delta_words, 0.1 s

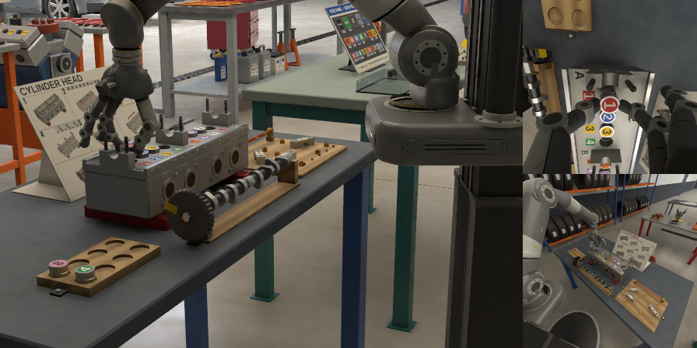R -292 437 1708, -5 100 3, -89 -5 46, 27, tips 0 -27 175, 30 94 176, 0 24 177, -30 94 176. Base. Camera 614, 0 29 96, 100 1 0

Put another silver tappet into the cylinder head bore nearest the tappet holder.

R down 4 tipleft 1 close 15t500535483i500500500m500449469r500500500 B500500500
